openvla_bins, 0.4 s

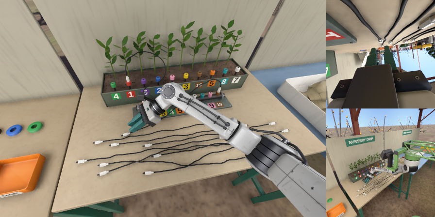R -128 76 577, -76 60 25, 36 71 -60, 19. Base. Head -12 50. Camera 536, 0 -64 -77

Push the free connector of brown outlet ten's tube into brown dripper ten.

108 142 134 128 129 129 52 128 128 128 128 128
